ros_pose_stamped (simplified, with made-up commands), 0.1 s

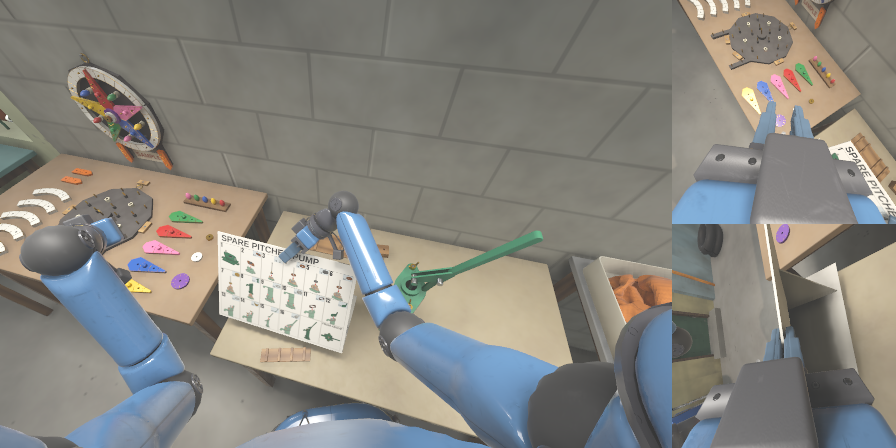R 530 83 312, -13 72 -68, 79 -34 -51, 7. L 527 457 471, 67 36 -65, 48 -88 0, 24. Base. Camera 107 -8 955, 63 -7 -78, -11 -99 0
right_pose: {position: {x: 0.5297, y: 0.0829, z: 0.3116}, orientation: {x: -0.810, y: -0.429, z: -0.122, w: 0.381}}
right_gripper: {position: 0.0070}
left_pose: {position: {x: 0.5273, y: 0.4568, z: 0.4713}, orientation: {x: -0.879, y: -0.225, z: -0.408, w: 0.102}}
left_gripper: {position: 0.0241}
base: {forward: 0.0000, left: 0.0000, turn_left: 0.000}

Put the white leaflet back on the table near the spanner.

right_pose: {position: {x: 0.5765, y: 0.0666, z: 0.3063}, orientation: {x: -0.808, y: -0.433, z: -0.121, w: 0.381}}
right_gripper: {position: 0.0000}
left_pose: {position: {x: 0.5271, y: 0.4565, z: 0.4714}, orientation: {x: -0.879, y: -0.225, z: -0.408, w: 0.102}}
base: {forward: -0.0002, left: 0.0000, turn_left: 0.000}
